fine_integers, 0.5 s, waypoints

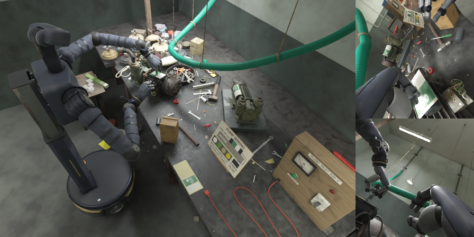R 525 -78 1007, 89 25 -37, 35 12 93, 14, tips 15 32 124, 24 62 125, 6 61 126, -10 40 66, -21 39 59. L 649 88 970, 23 7 -97, -31 95 -1, 0, tips 21 -45 81, 17 -47 124, 6 -44 74, -10 -40 66, -22 -39 60. Base. Camera 33 -1117 1932, 37 57 -73, 83 -55 0
52547,-7787,100706,12835,17254,11510,1389,1490,3243,12420,2365,6160,12505,595,6103,12562,-997,4003,6608,-2099,3938,5927,64940,8756,97014,-4538,28696,436,0,2110,-4454,8062,1728,-4725,12435,598,-4365,7422,-1010,-4032,6641,-2236,-3866,5997,0,0,0

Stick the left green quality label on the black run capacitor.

51973,-9999,101397,13499,17319,11095,1413,1498,3309,12423,2364,6165,12504,593,6084,12562,-1000,4005,6621,-2148,3959,5930,64913,8773,96234,-4521,28774,523,0,2107,-4472,8068,1535,-5710,12725,610,-4303,7417,-948,-4020,6617,-2198,-3867,6055,-7,1,-3
